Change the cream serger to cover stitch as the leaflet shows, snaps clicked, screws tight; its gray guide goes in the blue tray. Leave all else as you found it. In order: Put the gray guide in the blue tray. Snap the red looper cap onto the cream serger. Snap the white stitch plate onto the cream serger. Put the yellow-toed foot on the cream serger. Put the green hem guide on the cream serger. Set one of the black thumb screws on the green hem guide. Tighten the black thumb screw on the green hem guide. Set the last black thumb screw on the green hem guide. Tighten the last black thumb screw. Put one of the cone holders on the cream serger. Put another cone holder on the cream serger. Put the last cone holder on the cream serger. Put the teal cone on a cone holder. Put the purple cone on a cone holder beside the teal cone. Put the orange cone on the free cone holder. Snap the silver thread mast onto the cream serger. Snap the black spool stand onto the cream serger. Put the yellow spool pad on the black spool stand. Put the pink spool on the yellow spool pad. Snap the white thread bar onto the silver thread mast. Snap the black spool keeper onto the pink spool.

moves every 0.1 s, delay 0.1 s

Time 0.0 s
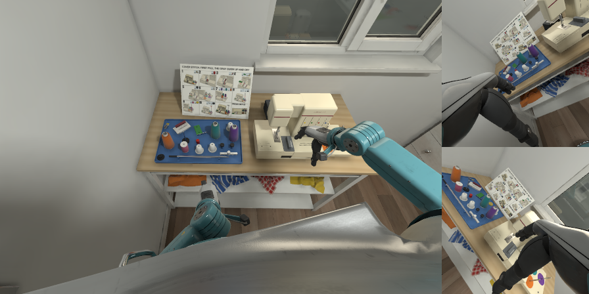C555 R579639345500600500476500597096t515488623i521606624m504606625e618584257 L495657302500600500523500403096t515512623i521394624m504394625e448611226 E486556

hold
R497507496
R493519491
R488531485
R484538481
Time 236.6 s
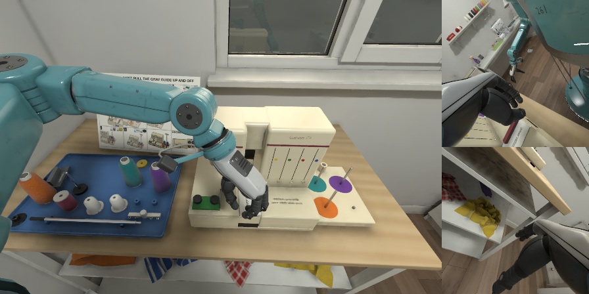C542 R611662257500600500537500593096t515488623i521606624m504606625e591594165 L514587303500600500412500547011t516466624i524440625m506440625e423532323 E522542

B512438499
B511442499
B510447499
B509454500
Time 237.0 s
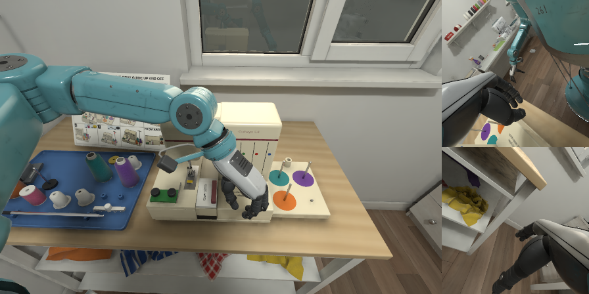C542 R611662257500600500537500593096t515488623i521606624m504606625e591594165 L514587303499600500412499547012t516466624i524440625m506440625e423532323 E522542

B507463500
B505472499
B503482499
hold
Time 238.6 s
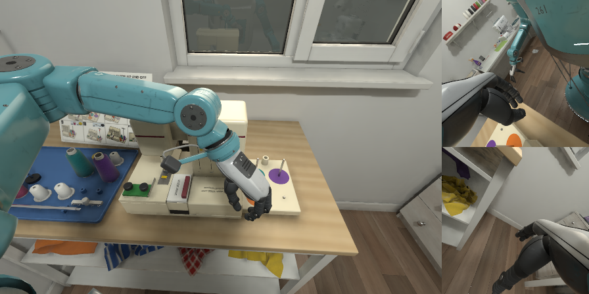C541 R612663249500600500544500590096t515488623i521606624m504606625e586594159 L519588302500600500415500553012t516466624i524440625m506440625e430532329 E526541

E570483
E546489
hold
hold
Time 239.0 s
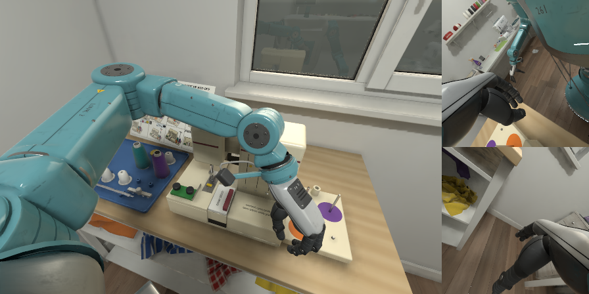C537 R613664218500600500566500575096t515488623i521606624m504606625e564596139 L537589295500600500433500574012t516466624i524440625m506440625e459534344 E542537

hold
hold
hold
hold
L489499508497497499500t500505501i500495501m500496500
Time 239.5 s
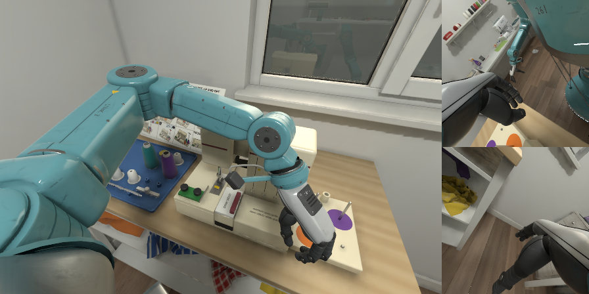C537 R613664216500600500568500574096t515488623i521606624m504606625e562596138 L538589294500600500434500575012t516466624i524440625m506440625e461534345 E543537

L477498517493494497500t500510501i500490501m500490500
L464498525492491496500t500515500i500485500m500485500
L457500529492488496500t500513500
L454502529494486496500
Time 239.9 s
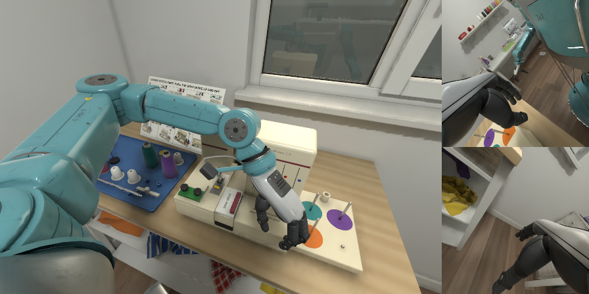C537 R613664216500600500568500574096t515488623i521606624m504606625e563596138 L525588303506599490425511565038t515479624i524427625m506426625e437539342 E543537

L453503529496485496500
L452504528498484497500t500501500
L451505528499483497500
L452506528500483498500
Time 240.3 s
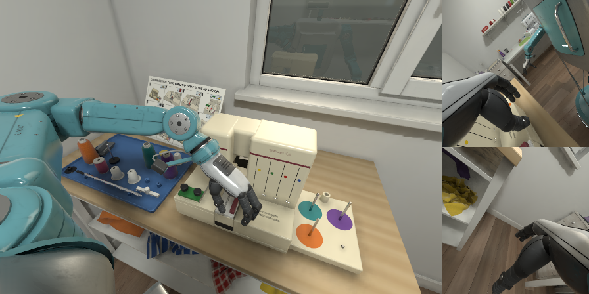C537 R613664216500600500568500574096t515488623i521606624m504606625e563596138 L505590315515598489413518545044t515483624i524424625m506424625e408542326 E543537

L452506527500482498500e454503450
L452506526501482498500e462505448
L452506526502482498500e467505447
L452507526502482499500e475503451
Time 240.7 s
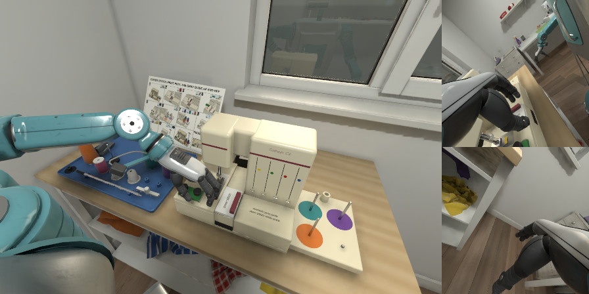C537 R613664216500600500568500574096t515488623i521606624m504606625e563596138 L485592327521598495405521521044t515483624i524424625m506424625e390544304 E543537

L452508526502481500500e481503454
L452508526502481500500
L453507526503481500500
L453507526503482501500
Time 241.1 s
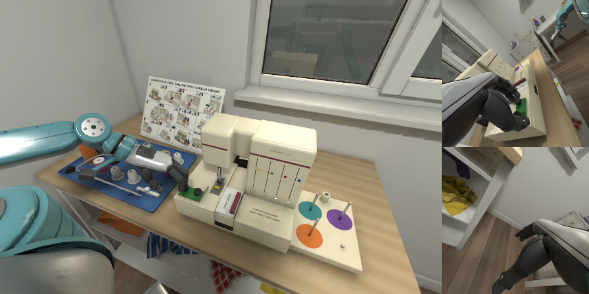C537 R613664216500600500568500574096t515488623i521606624m504606625e563596138 L464596338522597504403522494044t515483624i524424625m506424625e384545285 E543537

L453508527503482502500
L454509527503481502500
L455510527503481503500
L455510528503482504500
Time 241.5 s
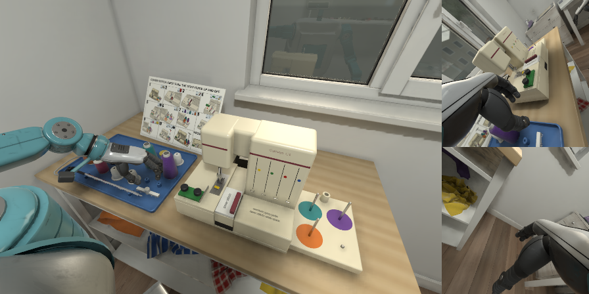C537 R613664216500600500568500574096t515488623i521606624m504606625e563596138 L447599349518598512406521472044t515483624i524424625m506424625e383545278 E543537

L455510528503482505500
L456511529503482506500
L457511529502482506500
L458512530501483507500e501496511
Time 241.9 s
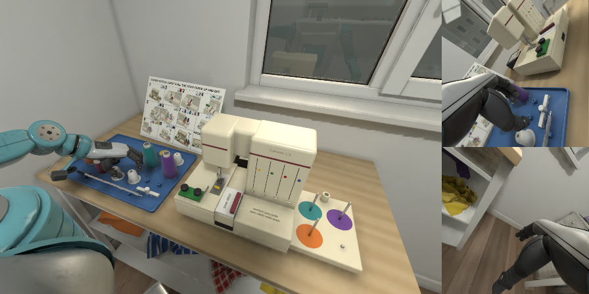C537 R613664216500600500568500574096t515488623i521606624m504606625e563596138 L425604363506598519417516446044t515483624i524424625m506424625e382544276 E543537

L459513531501483508500e502494516
L461514532500484510500e503490521
L464514531499485510500
L472512526499489509500
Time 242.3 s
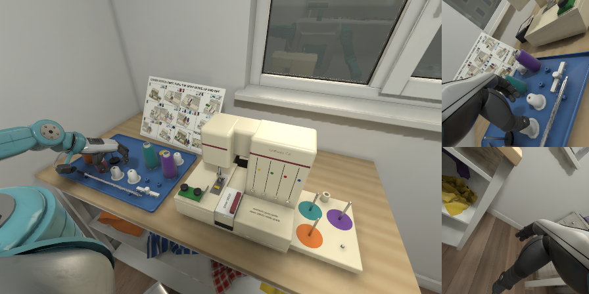C537 R613664216500600500568500574096t515488623i521606624m504606625e562596138 L409609374491598519429507430044t515483624i524424625m506424625e383542282 E543537

L481510518499492507500
L491505510499496505500
hold
hold
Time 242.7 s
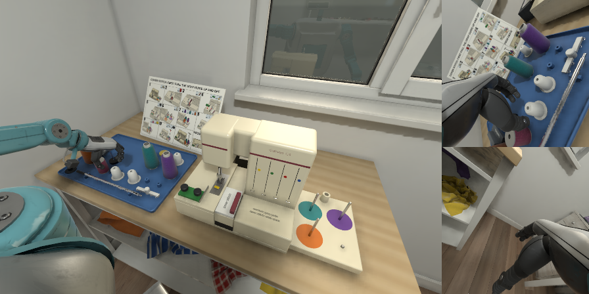C537 R613664216500600500568500574096t515488623i521606624m504606625e562596138 L402612381481597516436500423044t515483624i524424625m506424625e385539291 E543537

hold
L501509500
L501517500
L501519501
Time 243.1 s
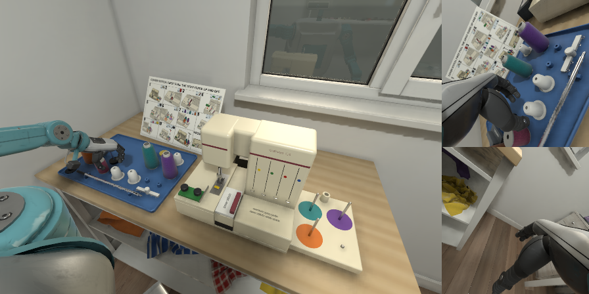C537 R613664216500600500568500574096t515488623i521606624m504606625e562596138 L402615381481597516436500424044t515483624i524424625m506424625e385539291 E543537

L501518501
L501516500
L500514500
L499508500
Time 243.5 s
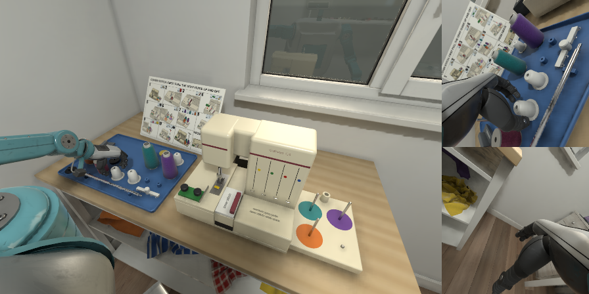C537 R613664216500600500568500574096t515488623i521606624m504606625e563596138 L402623381481597516436500423044t515483624i524424625m506424625e386542294 E543537

L500503500
hold
Lt500497500i500502500m500503500
Lt500495500i500504500m500505500
Lt500495500i500504500m500505500
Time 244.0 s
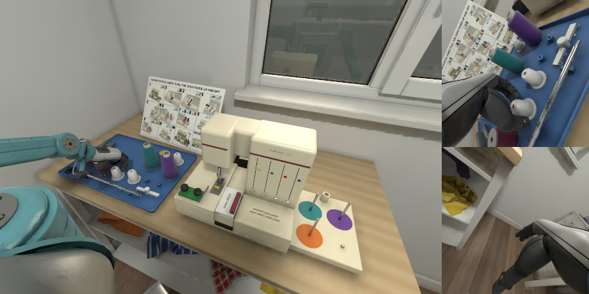C537 R613664216500600500568500574096t515488623i521606624m504606625e563596138 L402624381481597516436500424043t515482624i524424625m506424625e386543294 E543537

Lt500495500i500504500m500505500
Lt500496500i500504500m500505500
Lt500496500i500504500m500505500
Lt500496500i500504500m500505500
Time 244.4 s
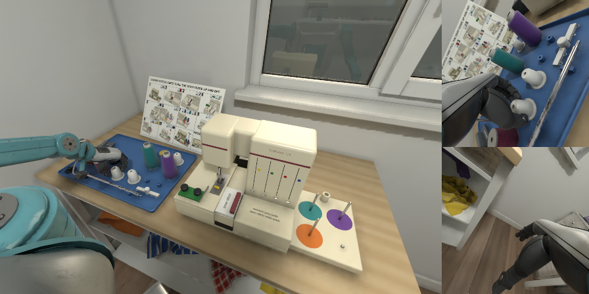C537 R613664216500600500568500574096t515488623i521606624m504606625e563596138 L402624381481597516436500424031t516476624i524430625m506431625e386543294 E543537

Lt500496500i500504500m500505500
Lt499500500i500504500m500501500
Li500504500
Li500505500
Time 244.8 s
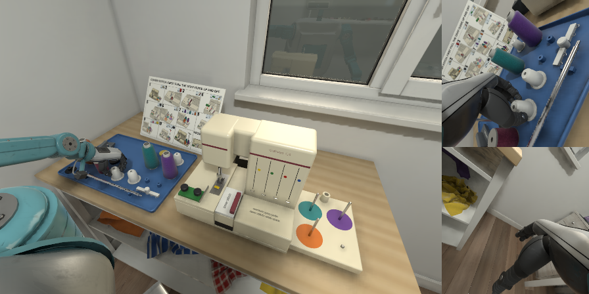C537 R613664216500600500568500574096t515488623i521606624m504606625e562596138 L402624381481597516436500424025t516474625i524434625m506434626e386543294 E543537

Lt501492499i500501500m500504499
Lt502486497i499502499m500507498
Lt502488497m500505498
Lt501488497i499504499m500506498
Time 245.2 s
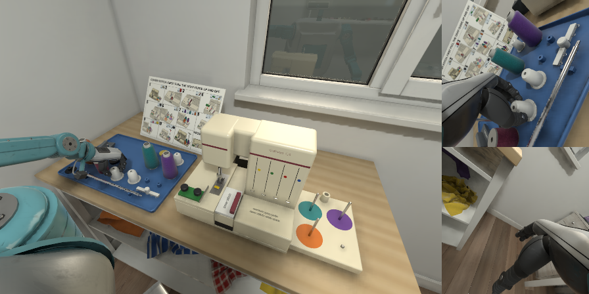C537 R613664216500600500568500574096t515488623i521606624m504606625e563596138 L402624381481597516436500424023t516473625i524435625m507435626e386543294 E543537

Lm499507497
Li500505498
Lt500488497
hold
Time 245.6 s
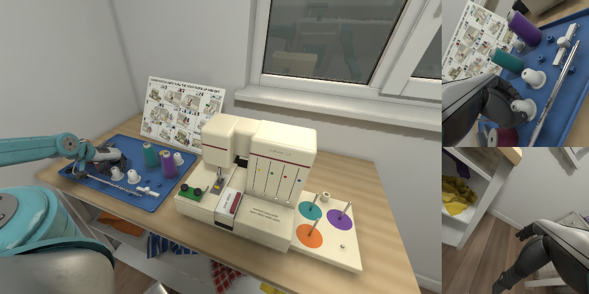C537 R613664216500600500568500574096t515488623i521606624m504606625e563596138 L402624381481597516436500424023t516473624i523435625m506435625e386543294 E543537

hold
hold
Lt500487496m500508497
L500501500i499505499
Lt500486496
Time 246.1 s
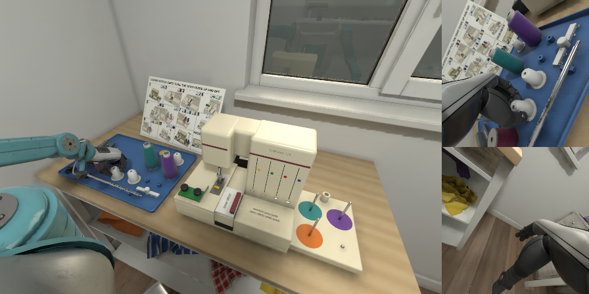C537 R613664216500600500568500574096t515488623i521606624m504606625e563596138 L402624381481597516436500424022t516473624i524436625m506435625e386543294 E543537

hold
hold
L501487502500501499500t500485496
L503473504500502499500i499506499
L509463510500507497500m500509497
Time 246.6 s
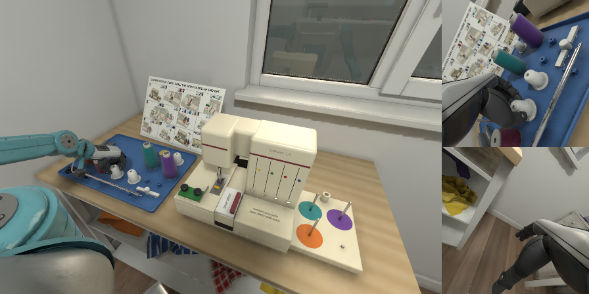C537 R613664216500600500568500574096t515488623i521606624m504606625e563596138 L403618382482597516434500424022t516472624i524436625m506435625e386541293 E543537

L516458516500512496500
L520455521500516495500
L522455523499517494500
L522454523498517494500
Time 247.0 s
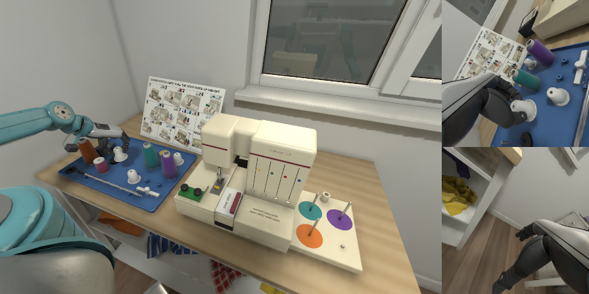C537 R613664216500600500568500574096t515488623i521606624m504606625e563596138 L411600390493598518420505440022t516473624i524436625m506435626e388543299 E543537

L522455522498516495500
L525456519498515496500
L530457516498514496500
L535460510498513497500
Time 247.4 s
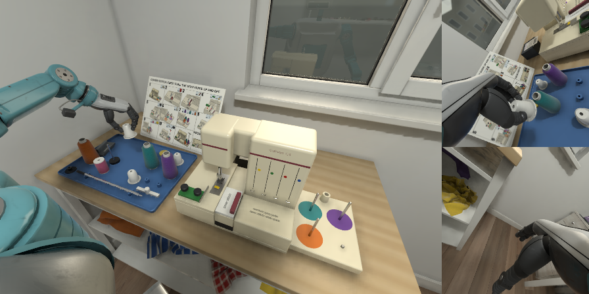C537 R613664216500600500568500574096t515488623i521606624m504606625e563596138 L422581398503599516409510459022t515473624i524436625m506435626e396541313 E543537

L540464504499510498500
L544468499499508498500
L546470494499506499500
L547473491499504500500
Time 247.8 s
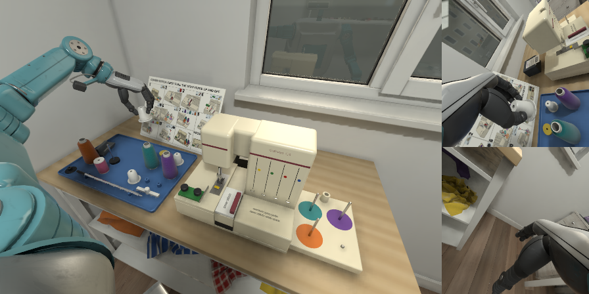C537 R613664216500600500568500574096t515488623i521606624m504606625e562596138 L441566398508599514405511471022t515473624i524436625m506435626e402540321 E543537

L548476488500503500500
L549479485500502500500
L550481483
L549483481500501501500
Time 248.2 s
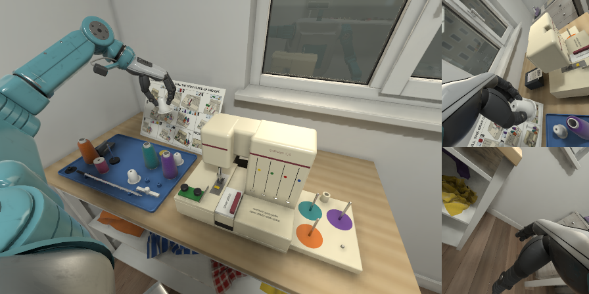C537 R613664216500600500568500574096t515488623i521606624m504606625e562596138 L462557392507599513404511474022t515473624i524436625m506435626e405539324 E543537

L549485480500500501500
L550486479501499501500
L550487478501499501500
L550488477501498502500
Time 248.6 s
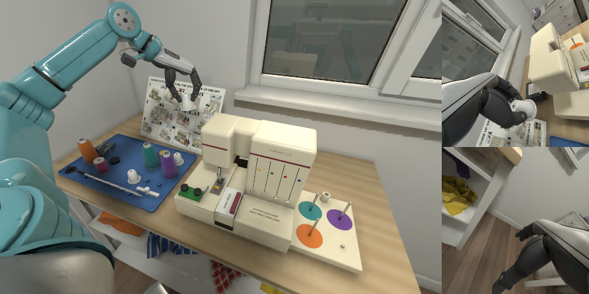C537 R613664216500600500568500574096t515488623i521606624m504606625e563596138 L483551383505599514404509473022t515473624i524436625m506435626e411537329 E543537

Re501500500 L549489477500498502500e522491515
L549489476500498501500
L549489476501497501500
L550491475501497502500
